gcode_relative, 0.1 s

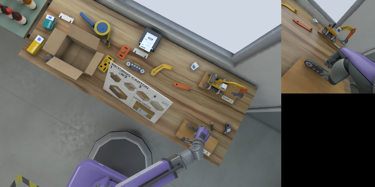R 561 -330 86, 1 -6 -100, 98 -17 2, 17, tips 15 32 122, 23 64 123, 6 63 123, -9 31 78, -18 33 70. Base. Camera 487 42 1416, 10 4 -99, 45 -89 1

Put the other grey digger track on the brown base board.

G91 G1 X-0.3 Y0.4 Z9.7 A-0.3 B-0.1 C-5.3 S17.1
